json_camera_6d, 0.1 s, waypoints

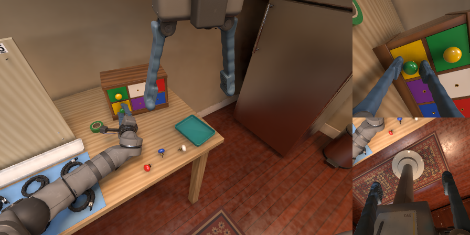R 24 -42 293, 0 71 70, 96 -19 19, 124. L -258 -34 833, -35 -56 75, 44 -81 -39, 34. Camera 1430, 0 -71 -70
{"right": {"position": [0.024, -0.042, 0.293], "rotation": [-0.266, -0.675, 0.689, 0.964, -0.186, 0.190], "gripper": 0.124}, "left": {"position": [-0.258, -0.034, 0.833], "rotation": [-0.825, -0.192, -0.531, 0.441, -0.806, -0.395], "gripper": 0.034}}

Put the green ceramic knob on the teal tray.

{"right": {"position": [0.024, -0.042, 0.293], "rotation": [-0.266, -0.674, 0.689, 0.964, -0.186, 0.190], "gripper": 0.124}, "left": {"position": [-0.258, -0.032, 0.832], "rotation": [-0.323, -0.679, -0.660, 0.876, -0.477, 0.063], "gripper": 0.034}}
